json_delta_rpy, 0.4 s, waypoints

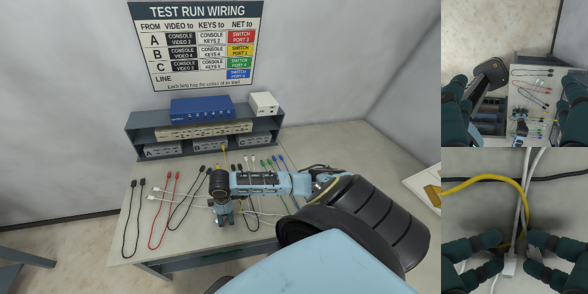R 321 -231 0, -4 -8 -100, -87 49 0, 24, tips 19 -20 109, 19 20 109, -19 17 107, -19 -20 109. L 500 277 574, 0 0 -100, 91 -43 0, 112, tips 19 66 131, 19 -66 131, -19 -66 131, -19 66 131. Base. Head -38 45. Camera 117 -50 648, 56 -44 -71, -62 -79 0

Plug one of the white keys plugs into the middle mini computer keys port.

{"right": {"position": {"x": -1.5, "y": 0.0, "z": -5.8}, "rotation": {"roll": -0.1, "pitch": 0.1, "yaw": 0.0}, "thumb": {"thumb_x": 0.0, "thumb_y": -0.3, "thumb_z": -0.1}, "index": {"index_x": 0.0, "index_y": -0.1, "index_z": 0.1}, "middle": {"middle_x": 0.0, "middle_y": 7.6, "middle_z": 5.0}, "ring": {"ring_x": 0.0, "ring_y": 0.1, "ring_z": 0.1}}, "left": {"position": {"x": 0.0, "y": 0.1, "z": -0.1}}}
